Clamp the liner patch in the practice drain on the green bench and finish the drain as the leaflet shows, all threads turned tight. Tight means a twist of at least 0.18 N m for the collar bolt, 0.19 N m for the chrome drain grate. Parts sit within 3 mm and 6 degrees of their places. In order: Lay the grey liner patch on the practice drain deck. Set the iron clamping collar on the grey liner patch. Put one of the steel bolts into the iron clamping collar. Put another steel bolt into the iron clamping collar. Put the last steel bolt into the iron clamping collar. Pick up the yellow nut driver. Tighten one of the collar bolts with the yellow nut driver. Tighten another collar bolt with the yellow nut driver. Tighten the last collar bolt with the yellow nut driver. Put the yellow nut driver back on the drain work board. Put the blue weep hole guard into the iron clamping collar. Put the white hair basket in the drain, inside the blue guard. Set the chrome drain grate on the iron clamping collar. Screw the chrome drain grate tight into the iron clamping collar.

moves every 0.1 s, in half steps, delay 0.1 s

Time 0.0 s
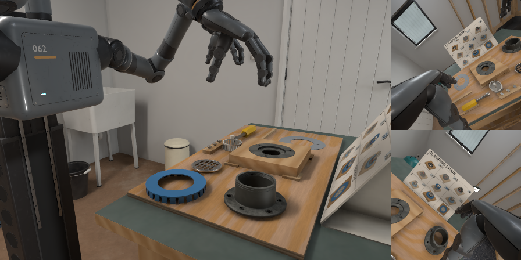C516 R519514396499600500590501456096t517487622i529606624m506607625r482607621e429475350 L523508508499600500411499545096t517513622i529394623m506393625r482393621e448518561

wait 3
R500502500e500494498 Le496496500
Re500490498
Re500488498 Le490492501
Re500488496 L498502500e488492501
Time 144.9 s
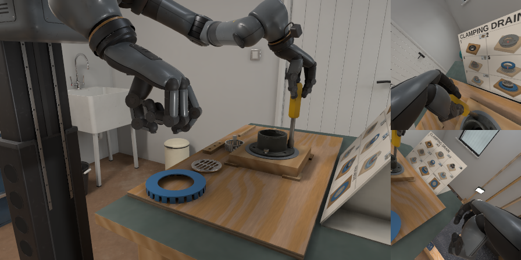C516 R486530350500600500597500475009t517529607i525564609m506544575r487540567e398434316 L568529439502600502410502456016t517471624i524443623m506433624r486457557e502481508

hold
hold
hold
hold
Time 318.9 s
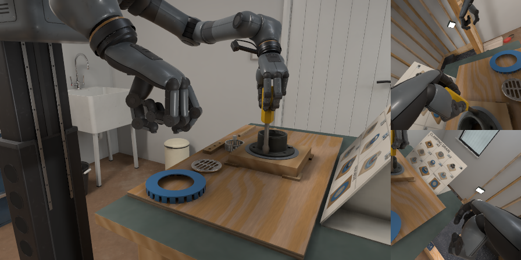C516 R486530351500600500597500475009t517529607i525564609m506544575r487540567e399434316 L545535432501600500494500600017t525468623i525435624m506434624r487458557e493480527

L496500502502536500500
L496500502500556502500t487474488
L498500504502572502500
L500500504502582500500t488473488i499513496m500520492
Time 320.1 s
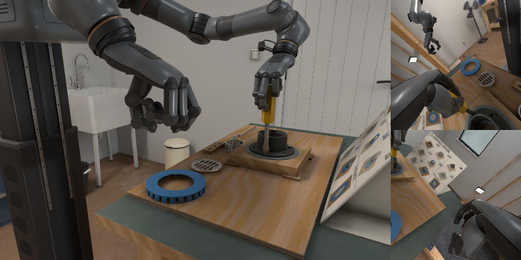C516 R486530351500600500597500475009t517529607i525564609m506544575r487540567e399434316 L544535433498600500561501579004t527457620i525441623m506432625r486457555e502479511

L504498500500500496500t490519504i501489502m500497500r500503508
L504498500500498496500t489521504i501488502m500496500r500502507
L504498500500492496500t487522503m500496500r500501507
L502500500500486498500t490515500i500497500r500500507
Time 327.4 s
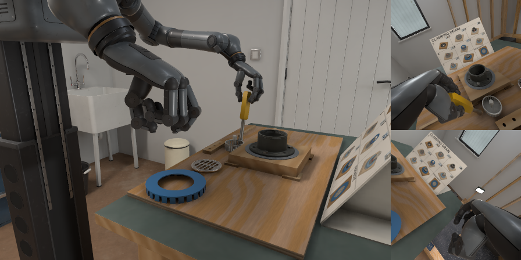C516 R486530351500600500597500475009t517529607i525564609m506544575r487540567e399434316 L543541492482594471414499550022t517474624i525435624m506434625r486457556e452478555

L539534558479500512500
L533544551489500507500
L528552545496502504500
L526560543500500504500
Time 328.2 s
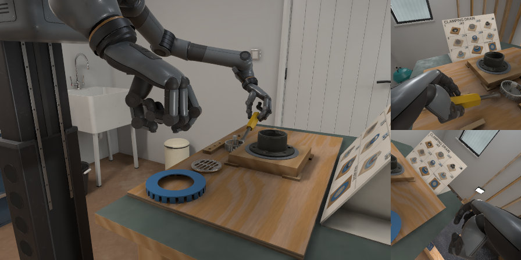C516 R486530351500600500597500475009t517529607i525564609m506544575r487540567e399434316 L555564511473589463414495550022t517473624i525436624m506434625r486457556e465491543

L509548511506500505500
L506536505
L504526502502500502500
L500514502
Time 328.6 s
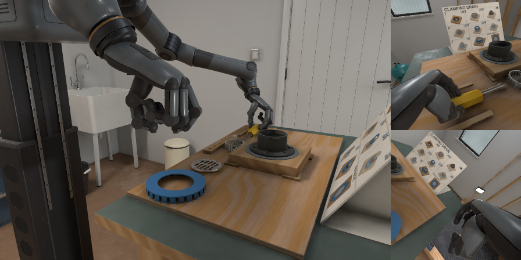C516 R486530351500600500597500475009t517529607i525564609m506544575r487540567e399434316 L556573513470589464414491550022t517474624i525436624m506434625r486457556e471494538

hold
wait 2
L500500500t500495499i500501500m500504498
L498498500t499500500i500501500m500501500
Lt500501500i500499500m500499500
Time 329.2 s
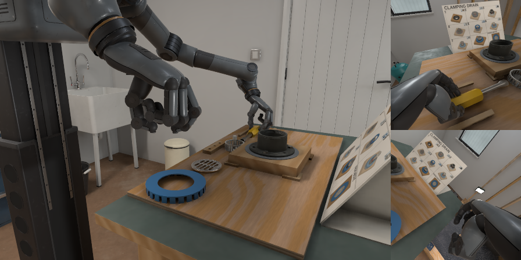C516 R486530351500600500597500475009t517529607i525564609m506544575r487540567e399434316 L556573513470589465414491550023t517474624i525436624m506433626r486457556e471494538

Lt500502500i500498500m500498500
Lt500502500i500497500m500498500
L500496502t500503500i500497500m500497500
L500486502t500506500i501493500m500492499r500501504
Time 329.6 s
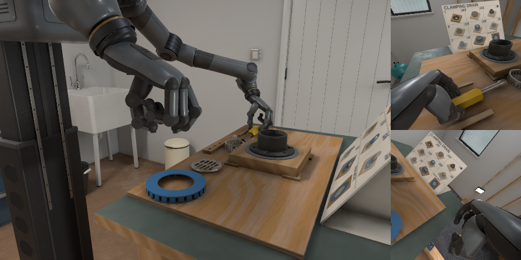C516 R486530351500600500597500475009t517529607i525564609m506544575r487540567e399434316 L556573513470589465414491550028t516477624i525433624m506431626r486457556e470494538

L500470500t500504500i501493500m500494499r500501505
L498448500r500501505e487472529
L498432500r500501505
L498434502m500501500r500501505
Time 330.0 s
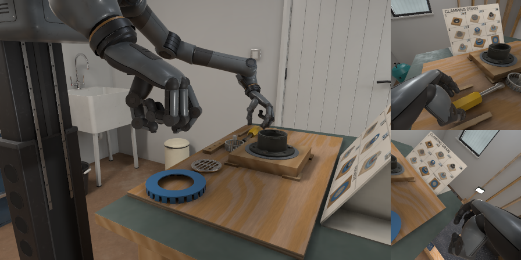C516 R486530351500600500597500475009t517529607i525564609m506544575r487540567e399434316 L556566513470589465414491550038t516481624i526427624m506425625r487458561e469491541

L498446500r500501504
L500468500500500500500
L500490500
hold
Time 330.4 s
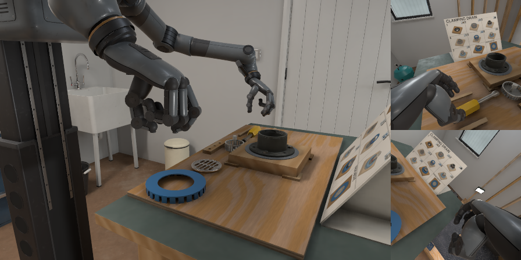C516 R486530351500600500597500475009t517529607i525564609m506544575r487540567e399434316 L556555513471589465414491550039t516481624i526426624m506426625r487460566e466485546

hold
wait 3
Lt500501500i500498501m500501499
Lt500507501i501490502m500509495
Lt500519501i502480502m500522480
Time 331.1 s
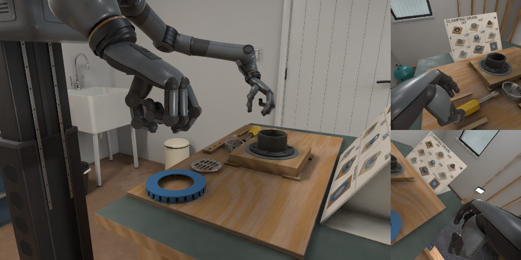C516 R486530351500600500597500475009t517529607i525564609m506544575r487540567e399434316 L556555513470589465414491550039t516482624i526424625m506426624r487460566e466485546

Lt501525500i502477500m500528462
Lt501524497i502479497m500520458
Lm500507473
Lt500507498m500501489
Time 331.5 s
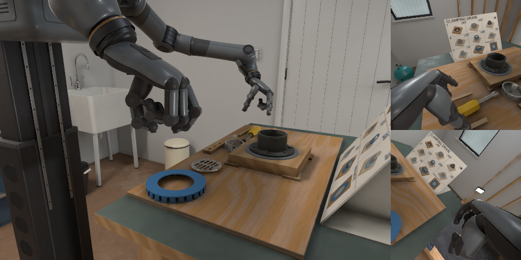C516 R486530351500600500597500475009t517529607i525564609m506544575r487540567e399434316 L556555513470589465414491550065t517509623i529398625m506456582r487460566e466485546

Lm500500496
hold
L496500496t500492502i500503501
L480500472500508496500t500489502i499508501
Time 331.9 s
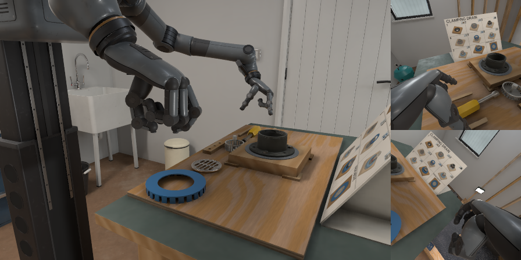C516 R486530351500600500597500475009t517529607i525564609m506544575r487540567e399434316 L556555513470589465414491550070t517513622i529396624m506456575r487460566e466485546

L463500444503518490500t500490501i499511500
L447502421503526488500t500490499i499510499
L438502408503530486500t500490494
L435502402503532484500t500488488i500506493e477500510
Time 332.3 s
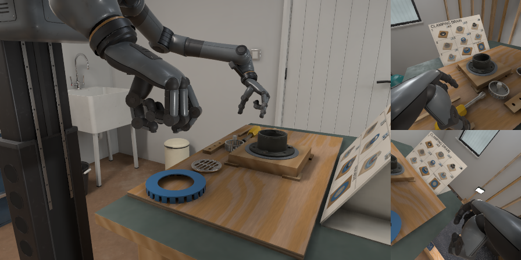C516 R486530351500600500597500475009t517529607i525564609m506544575r487540567e399434316 L548555500472591471422496562049t517499623i528410625m506456575r487460566e462486548

L431502397503532484500t500488485i499511486
L429502395503534484500t500496493i499511486
L429502395503534484500t500496495i500503493
L429502395504534482500t500501500i500499500
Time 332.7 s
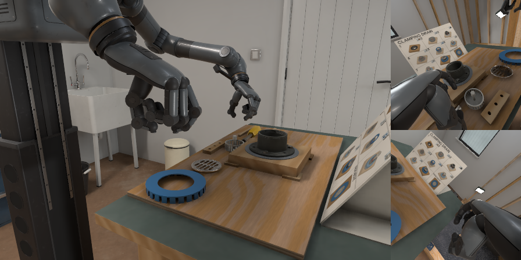C516 R486530351500600500597500475009t517529607i525564609m506544575r487540567e399434316 L533556478477595480440502580031t517487610i527422611m506456575r487460566e458486549

L431502395504532482500t500496499i500502501m500500499
L431502395503532484500t500499498i500502497m500501500
L431502395501534484500t500497500i500503499m500500499
L431502397501534484500t500493499i499506498m500500497r500500498
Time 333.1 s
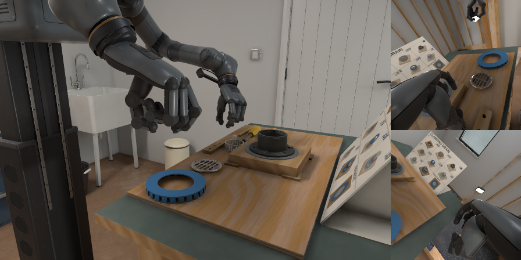C516 R486530351500600500597500475009t517529607i525564609m506544575r487540567e399434316 L518557455484598488462505592028t517484608i527423610m506456575r487460566e458490547

L431502397503534484500t500501499i500500499m500500501r500500501
L429506395505534484500t500502499m500500501r500500501
L429512395505534486500
L431520397507532489500
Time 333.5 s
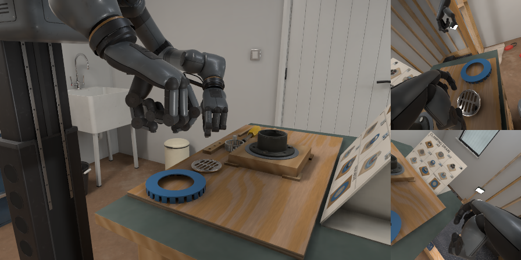C516 R486530351500600500597500475009t517529607i525564609m506544575r487540567e399434316 L502558430494600494490505599027t517484608i527423609m506456575r487460567e464501534

L437524404507532489500e519548423
L449520423507526493500
L461516444505518494500
L480508472502510496500
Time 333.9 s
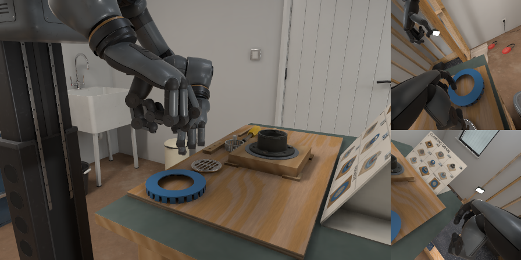C516 R486530351500600500597500475009t517529607i525564609m506544575r487540567e399434316 L491563413500600500510500599028t517484608i527423609m506456575r487460567e468509520

L493502491
hold
hold
hold
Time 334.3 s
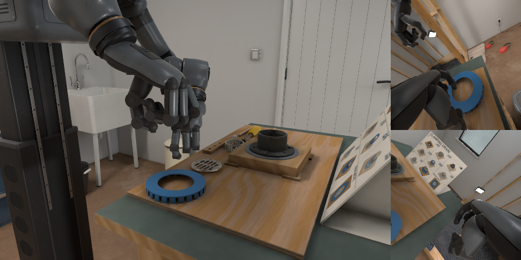C516 R486530351500600500597500475009t517529607i525564609m506544575r487540567e399434316 L490563412501600500512499599028t517484608i527423609m506456575r487460567e468510519

hold
hold
L500520502
L500538504
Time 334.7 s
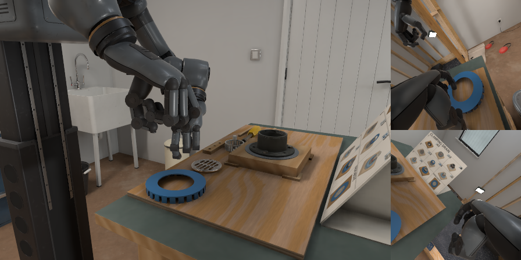C516 R486530351500600500597500475009t517529607i525564609m506544575r487540567e399434316 L490564412501600500512500599028t517484608i527423609m506456575r487460567e468509519

L500548504
L500546502
L500538500
L500526500
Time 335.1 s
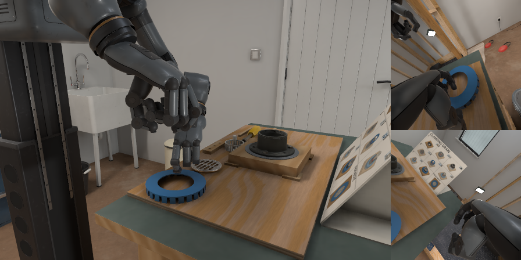C516 R486530351500600500597500475009t517529607i525564609m506544575r487540567e399434316 L490574413500600501512499599028t517484608i527423609m506456575r487460567e467511518

L500514500
hold
hold
hold
Lt500494500i499505500
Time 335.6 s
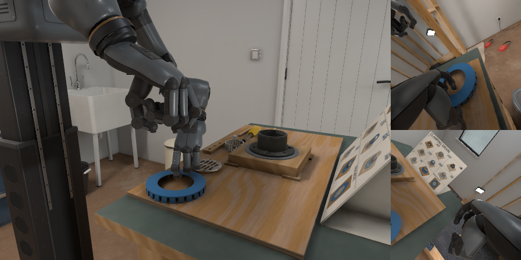C516 R486530351500600500597500475009t517529607i525564609m506544575r487540567e399434316 L490576413501600500512500599028t517484608i527423609m506456575r487460567e466511517

Lt500489500i499511500
Lt500489500i499512500
Lt500492500i499512500
Lt500495500i499505500
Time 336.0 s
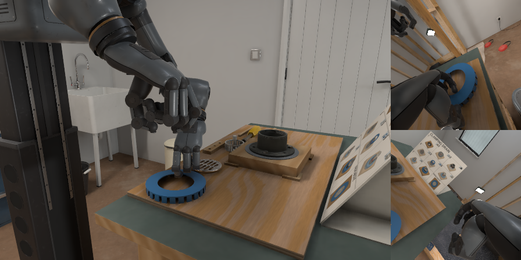C516 R486530351500600500597500475009t517529607i525564609m506544575r487540567e399434316 L490576413501600500512500599011t517473608i526436609m506456575r487460567e466511517

Lt500499500i500501500
Lt500505499i500502498r500500499
Lt501504498i500504497m500500497r500500497
Li500503498
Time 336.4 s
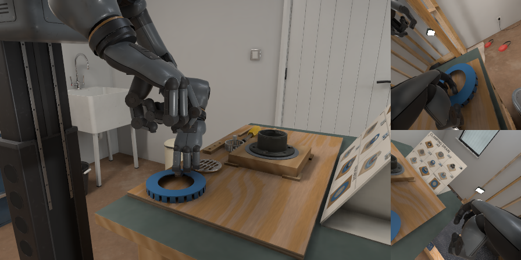C516 R486530351500600500597500475009t517529607i525564609m506544575r487540567e399434316 L490576413501600500512499599012t517475608i525437609m506456575r487460566e466511517

Lt500497499i499506499m500500497r500500497
Lm500500497r500500497
Lm500500497r500500497
Lt500497499m500500497r500500497
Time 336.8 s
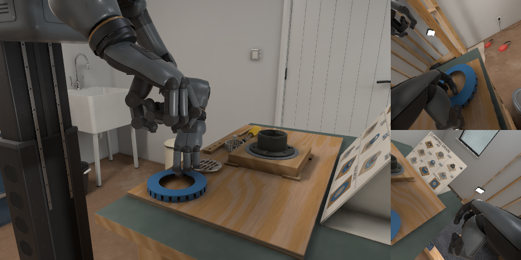C516 R486530351500600500597500475009t517529607i525564609m506544575r487540567e399434316 L490576413501600500512500599011t518475608i525438609m506456570r487460562e466511517

Lm500500497r500500497
Lm500500497
Lm500500497r500499498
hold
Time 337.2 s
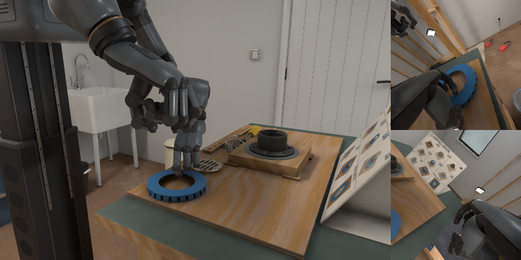C516 R486530351500600500597500475009t517529607i525564609m506544575r487540567e399434316 L490576413501600500512500599011t518475608i525438609m506456566r487459559e466511517

L500494502m500500497r500499498
L500478502
L504450502
L511420507m500499500r500499499
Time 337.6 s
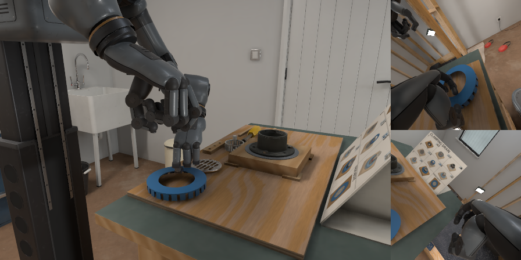C516 R486530351500600500597500475009t517529607i525564609m506544575r487540567e399434316 L490573413500600500512499599011t518475608i525438610m506456563r487458557e467511518

L521398516
L528386523
L547402534
L576436549e529458531
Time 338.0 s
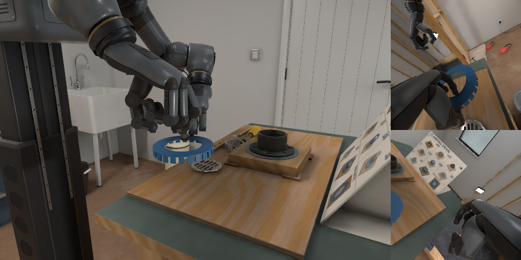C516 R486530351500600500597500475009t517529607i525564609m506544575r487540567e399434316 L497549417501600500511500599011t518475608i525438610m506455564r486458556e474503524

L597468561e525458530
L602488566e522460526
L606496568e520464520
L606498568
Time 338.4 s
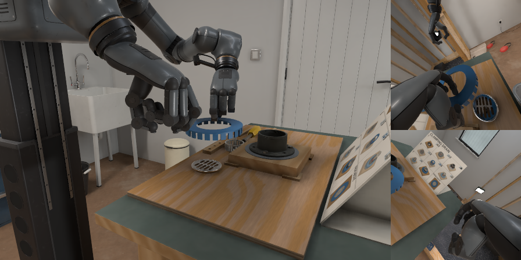C516 R486530351500600500597500475009t517529607i525564609m506544575r487540567e399433316 L519545432500600500511500599011t518475608i525438610m506455564r486458556e478495530

L604498568
L606500568
L606500568
L604502568i500507496
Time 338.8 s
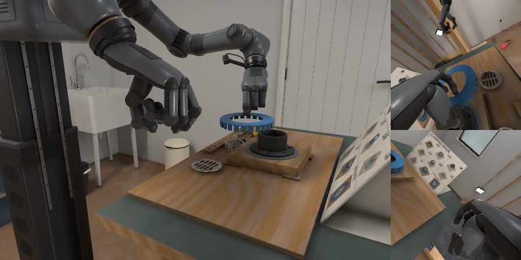C516 R486530351500600500597500475009t517529607i525564609m506544575r487540567e399433316 L541545446501600500511500599011t518475608i525438610m506455564r486458556e484489530

L591504559
L570506545500502500500
L544504528
hold
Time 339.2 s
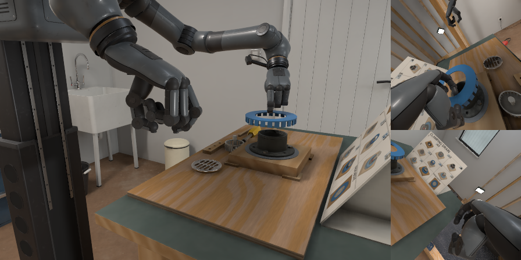C516 R486530351500600500597500475009t517529607i525564609m506544575r487540567e399433316 L556546456500600500512500599011t518475608i525438609m506455564r486458556e488488527

L502500502
L498500500
hold
hold
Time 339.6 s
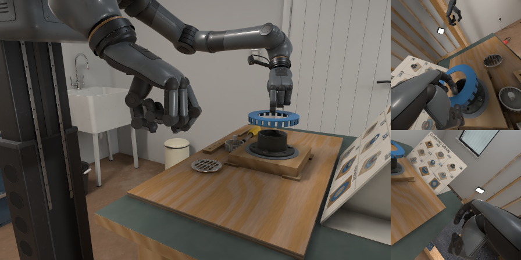C516 R486530351500600500597500475009t517529607i525564609m506544575r487540567e399433316 L557546457501600500512500599011t518475608i525438609m506455564r486458556e489487526

hold
hold
hold
L499514494510500497500
L497528488521500494500
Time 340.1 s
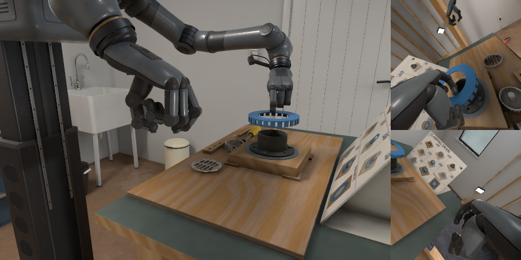C516 R486530351500600500597500475009t517529607i525564609m506544575r487540567e399433316 L557547457501600503512497599011t518475608i525438609m506455564r486458556e489487525

L497534486523498494500
L499532488523498494500
L499528494519500494500
L498520498512500495500
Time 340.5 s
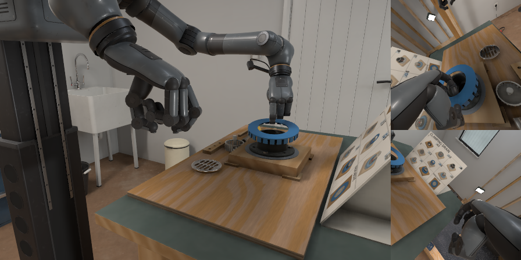C516 R486530351500600500597500475009t517529607i525564609m506544575r487540567e399433316 L557554455505598519511480597011t518475608i525438609m506455564r486458556e491488521

L500516504510500497500
L501514506508500497500
L502512504504500496500
L500510500502500498500
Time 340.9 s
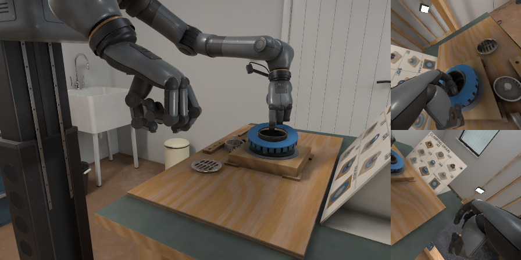C516 R486530351500600500597500475009t517529607i525564609m506544575r487540567e399433316 L557557456508597525511474596011t517475608i525438609m506455564r486458556e492489520

L500506500502500500500
L500502500
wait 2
Lt500499499i500503498
L500498502t500499500i500501500
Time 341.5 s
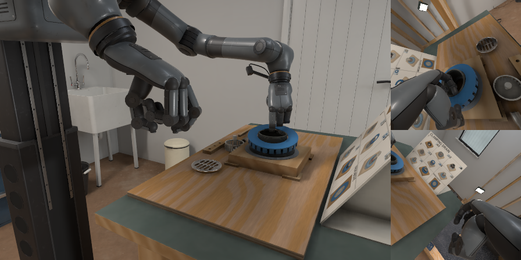C516 R486530351500600500597500475009t517529607i525564609m506544575r487540567e399433316 L557558456508596526511474596012t517475608i525438609m506455564r486458556e492489520

Lt500501500i500499500
L500498500t500502500i500498500
Lt500504500i500497500
L500496500t500505500i501492500m500501503r500501503
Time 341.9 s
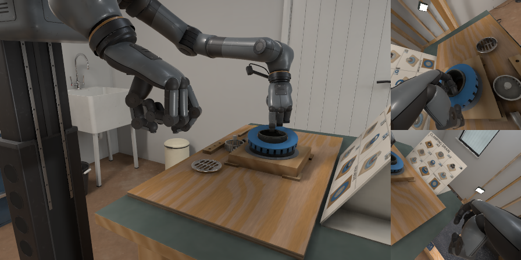C516 R486530351500600500597500475009t517529607i525564609m506544575r487540567e399433316 L557557456508596526511474596013t517476608i525437609m506455564r486458556e492489520

L500482500i501492500m500501507r500501505
L500464500t500500499m500502507r500501505
L498450500i500498500m500500507r500501506
L498446502r500501505
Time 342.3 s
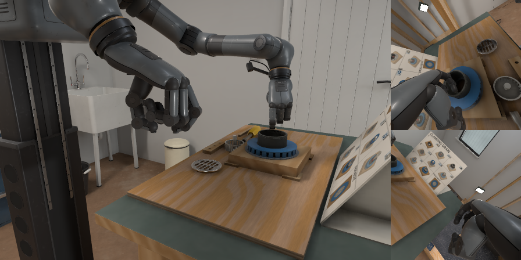C516 R486530351500600500597500475009t517529607i525564609m506544575r487540567e399433316 L557552456508596526511474596020t517480608i526429609m506457570r487459561e492487522

L500462502m500499503r500501504
Lm500500502
Lr500500501
Lr500500501
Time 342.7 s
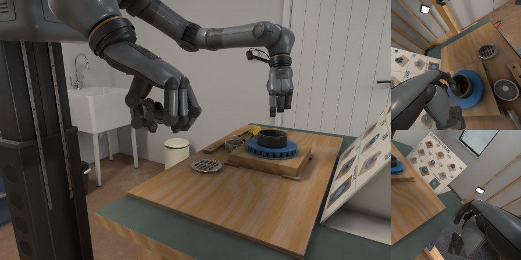C516 R486530351500600500597500475009t517529607i525564609m506544575r487540567e399433316 L557546456508596526511474596019t517479607i526429609m506456574r487460566e493485523

hold
L498500500
hold
hold
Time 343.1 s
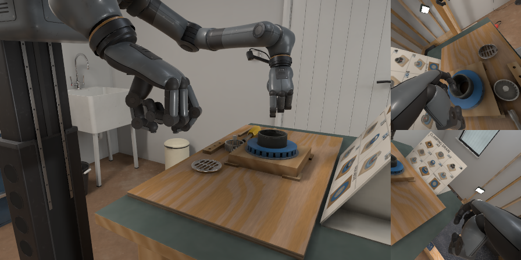C516 R486530351500600500597500475009t517529607i525564609m506544575r487540567e399433316 L557546456508596526511474596019t517479607i526429609m506456575r487460567e493485523

hold
Lt500500501i500499502
Lt499505508i500492510
Lt499517515i501479515
Lt500527514i502473512
Lt501527507i502479505
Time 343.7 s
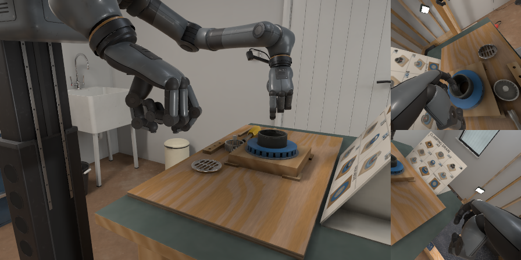C516 R486530351500600500597500475009t517529607i525564609m506544575r487540567e399433316 L557546456508596526511474596037t516489619i527413623m506456575r487460567e493485523

hold
Lt500509498i500494499
hold
hold
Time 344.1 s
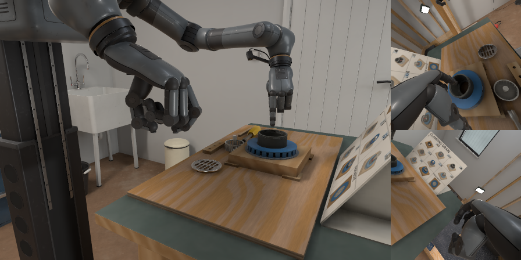C516 R486530351500600500597500475009t517529607i525564609m506544575r487540567e399433316 L557546456508596526511474596068t517512622i529397624m506456575r487460567e493485523

L492500503498496500500t500498501i500502501
L481502508494492499500t500493502i499507501
L470502515492490501500t500488502i499511501
L464502519490488501500t500487501i499511500
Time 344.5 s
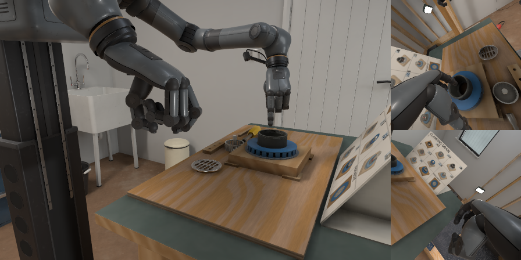C516 R486530351500600500597500475009t517529607i525564609m506544575r487540567e399433316 L555546457507597523507476597063t517509623i528402626m506456575r487460567e491486525

L460504520488486501500i499509499
L456506522488484503500i499509500
L454506524486482503500i499511500
L452504524486482503500t500498498i499512500
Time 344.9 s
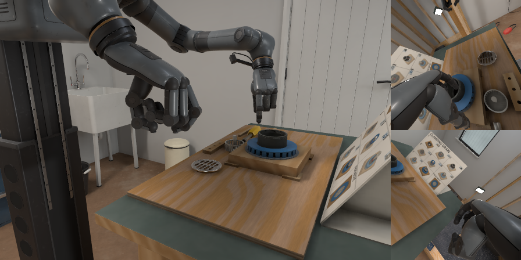C516 R486530351500600500597500475009t517529607i525564609m506544575r487540567e399433316 L544547462503599514495486599043t517497624i527417625m506456575r487460567e479486537

L452504524486482501500t500492499i499511499
L452508522486484501500t499490500i499507500
L458516520488486503500t499489500i499505500
L464522517490488503500t500490500i500504500
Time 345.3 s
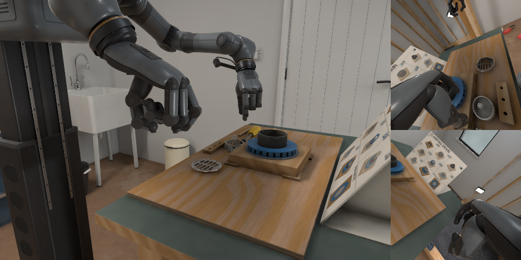C516 R486530351500600500597500475009t517529607i525564609m506544575r487540567e399433316 L534549466501600504483496598029t517487624i526428625m506456575r487460567e468485546

L475528512494490501500t500491500
L485530507496494502500t501500500i500504500
L492526503498496502500t501490498i499514497m500500498r500500498
L496516502t500497500i500501500m500500501r500499500
